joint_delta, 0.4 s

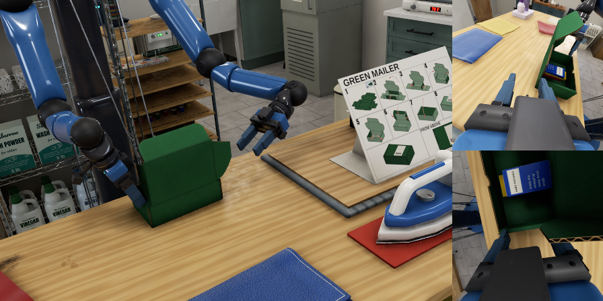R joints -1 13 91 21 -103 -83, 517 -132 985, 1 35 -94, 100 -3 0, 80. L joints 18 31 55 67 -94 -96, 627 179 1055, 19 -90 -39, -98 -21 0, 50. Torso joints 831. Base. Camera 1598 -450 1624, -78 44 -44, 54 84 -11

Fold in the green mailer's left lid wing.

R500498486495512493499 L460513437515569476500 T499 B500500500
